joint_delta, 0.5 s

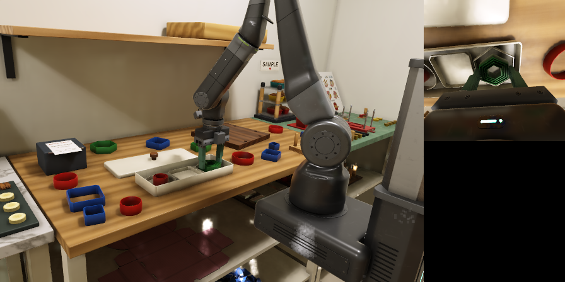R joints -25 32 114 0 34 26, 400 87 891, 0 0 -100, -1 -100 0, 63. Torso joints 471. Base. Camera -310 741 1270, 70 -65 -30, -66 -75 6

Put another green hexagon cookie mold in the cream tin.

R501501499500500499515 B500500500
